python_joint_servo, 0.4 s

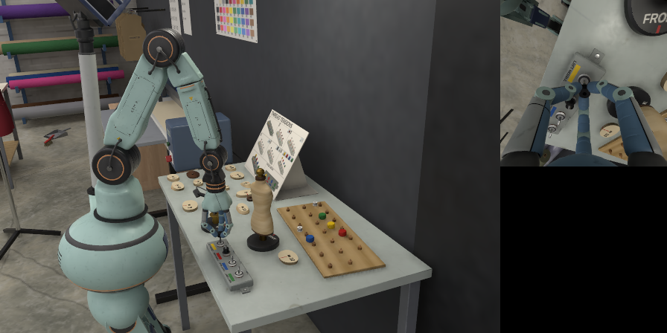R joints 24 20 144 7 14 -30, 263 -119 69, -1 0 -100, 100 -1 -1, 12, tips 0 -12 146, 12 8 146, -14 8 146. Torso joints 321. Base. Camera -75 -1384 782, 32 88 -35, 93 -35 -5
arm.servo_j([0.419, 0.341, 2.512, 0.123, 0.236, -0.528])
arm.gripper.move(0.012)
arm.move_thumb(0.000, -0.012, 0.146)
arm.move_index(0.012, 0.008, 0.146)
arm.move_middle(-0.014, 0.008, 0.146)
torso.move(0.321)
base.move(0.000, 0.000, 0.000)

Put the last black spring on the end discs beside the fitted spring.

arm.servo_j([0.419, 0.361, 2.511, 0.133, 0.217, -0.538])
arm.gripper.move(0.000)
arm.move_thumb(0.000, -0.001, 0.140)
arm.move_index(-0.004, 0.001, 0.137)
arm.move_middle(0.003, -0.001, 0.136)
